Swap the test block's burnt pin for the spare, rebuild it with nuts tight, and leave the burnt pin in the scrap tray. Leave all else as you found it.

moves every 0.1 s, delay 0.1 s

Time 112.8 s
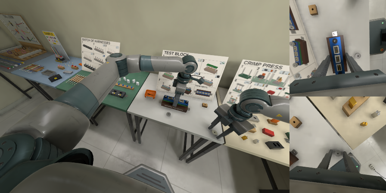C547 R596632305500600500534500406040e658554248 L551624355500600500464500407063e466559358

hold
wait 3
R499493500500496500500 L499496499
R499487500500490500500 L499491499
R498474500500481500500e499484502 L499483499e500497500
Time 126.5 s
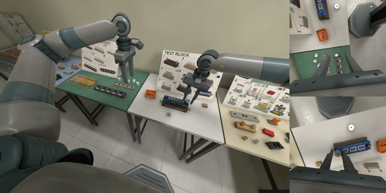C547 R568615349500600500413500549037e629539291 L476587368500600500464500407063e396538347

R500499499500421500500
R501499499500421500500
R501499499500421500500e500506501
R500499499500421501500
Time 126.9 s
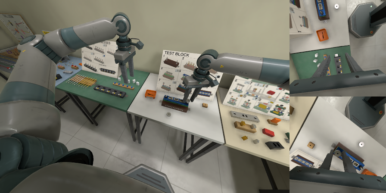C547 R568615349501600500405500469037e629541291 L476587368500600500464500407063e396538347

R500499499500420501500
R500499499500420500500
R501500499500420500500e499503501
R500499499500421500500
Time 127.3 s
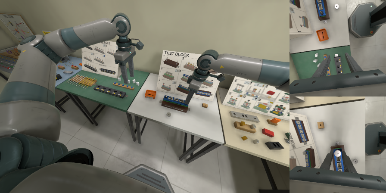C547 R568615349500600500460500409037e629543291 L476588368500600500464500407063e396538347

R500499499500421500500
R500499498500421500500
R500499498500421500500
R500499499500421500500
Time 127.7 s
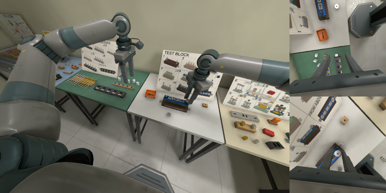C547 R568615349500600500540500409037e630543291 L476587368500600500464500407063e396538347

R500499499500420500500
R501499499500420500500e499502501
R501499499500420500500
R500499499500428500476
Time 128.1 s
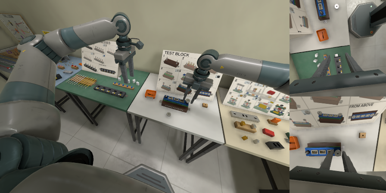C547 R568615349500600500595500469037e630544291 L476587368500600500464500407063e396538347

R500499499500467500500
R500499498500513500500
R500500499500550500500
R500500499500569500500
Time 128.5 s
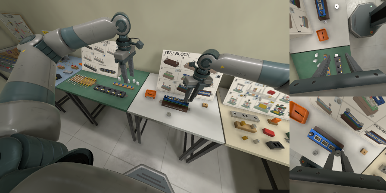C547 R567614349500600500600500500025e630545291 L476587368500600500464500407063e396538347

R500500499500576500500e499497501
R501500499500578500500
R501500498500579500500
R501500498500579500500
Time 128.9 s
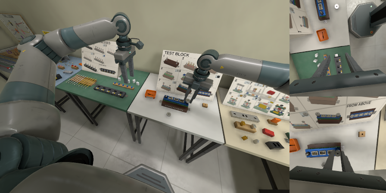C547 R567615349500600500571500429025e630544291 L476588368500600500464500407063e396538347

R501500498500580500500e498495501
R501499498500580500500
R501500498500580500500
R501500498500579500500
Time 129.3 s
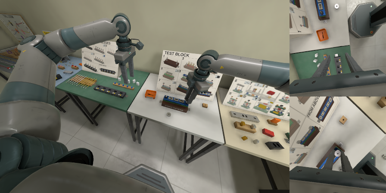C547 R568615349500600500495500400025e630542291 L476587368500600500464500407063e396538347

R501500498500579500500
R501500498500579500500
R501500498500580500500e498494501
R501499498500580500500
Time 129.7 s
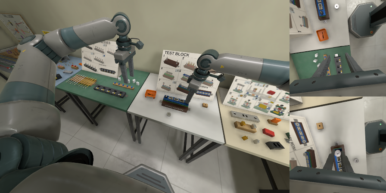C547 R568615349500600500423500437025e629541291 L476587368500600500464500407063e396538347

R501500498500580500500
R501500498500579500500
R501500498500579500500
R500500498500579500500
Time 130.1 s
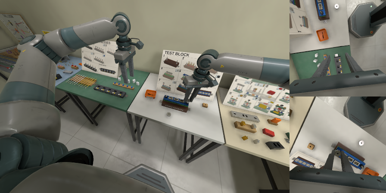C547 R568615349500600500401500515025e629539291 L476587368500600500464500407063e396538347

R500500498500580500500e498494501
R500499498500580500500
R500500498500580500500
R500500498500572500500
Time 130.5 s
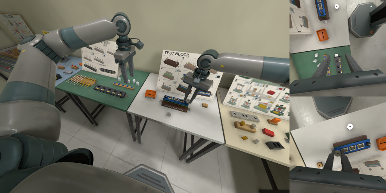C547 R567615349500600500445500584025e629537291 L476587368500600500464500407063e396538347

R500499498500533500500
R500499498500488500512
R500499498500450500500
R501499499500431500500e500506501
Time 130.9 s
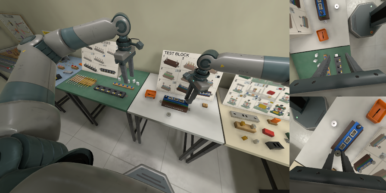C547 R567615349500600500474500597037e629538291 L476587368500600500464500407063e396538347

R501499499500424500500
R501499499500422500500
R500499499500421500500
R500499499500420501500
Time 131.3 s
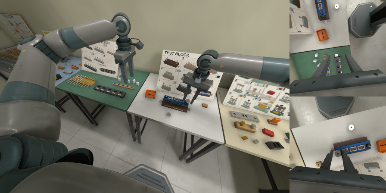C547 R568615349500600500413500550037e629539291 L476587368500600500464500407063e396538347

R500499499500420501500e500507501
R501500499500420501500
R501500499500421500500
R500499499500421500500
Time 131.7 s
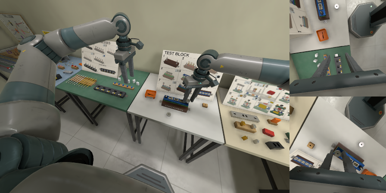C547 R568615349500600500405500469037e629541291 L476587368500600500464500407063e396538347

R500499499500421500500e499503501
R500499499500421500500
R500499499500420501500
R500499499500420501500
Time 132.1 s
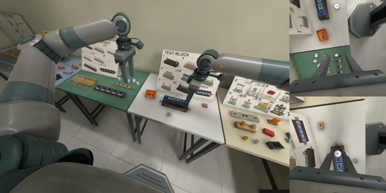C547 R568615349501600500459500409037e629542291 L476587368500600500464500407063e396538347

R501499499500420501500
R501500499500421500500
R500499499500421500500e499505502
R500499499500421500500
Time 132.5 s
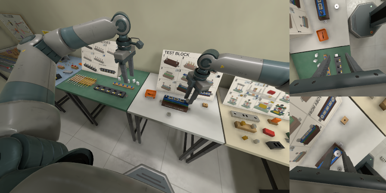C547 R568615349500600500541500409037e630544291 L476587368500600500464500407063e396538347

R500499498500421500500
R500500498500421500500
R500500498500421500500e500503500
R500499499500424500500
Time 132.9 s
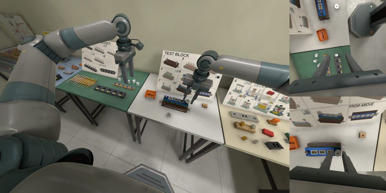C547 R568616349500600500595500469037e630546291 L476588368500600500464500407063e396539347

R500499499500443500500
hold
hold
hold
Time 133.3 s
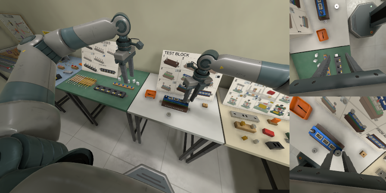C547 R567615349500600500597500526037e630545291 L476587368500600500464500407063e396538347

hold
hold
R501499499500523500476
R501499499500546500500
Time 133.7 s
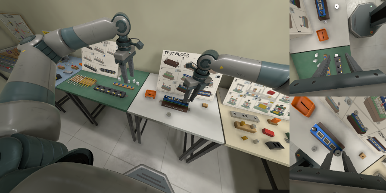C547 R567615349500600500596500528037e630545291 L476587368500600500464500407063e396538347

R501499499500566500500
R500499499500575500500e499497501
R501499499500578500500
R501499499500579500500
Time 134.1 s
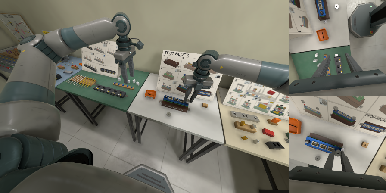C547 R567616349500600500593500464025e630545291 L476587368500600500464500407063e396538347

R501499499500579500500
R501499499500580499500e498495501
R501499499500580499500
R501499499500580499500
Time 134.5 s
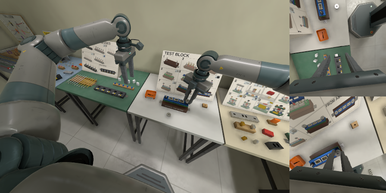C547 R567616349500600500536500407025e630544291 L476588368500600500464500407063e396539347

R501499499500579499500
R501499498500579499500
R501499498500579499500
R501499498500580499500e498494501
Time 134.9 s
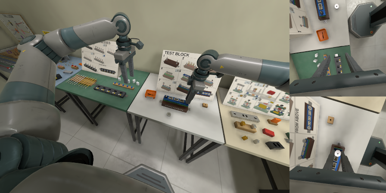C547 R567615349500600500455500411025e629542291 L476587368500600500464500407063e396538347

R501499498500580499500
R501499498500580500500
R501499498500579500500
R501499498500579500500
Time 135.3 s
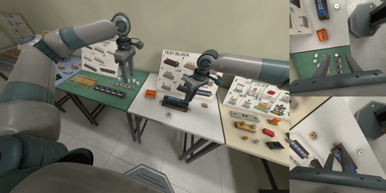C547 R567615349500600500403500474025e629541291 L476587368500600500464500407063e396538347

R501499497500579500500e498494501
R501499497500580500500
R500499497500580500500
R500499498499580500500
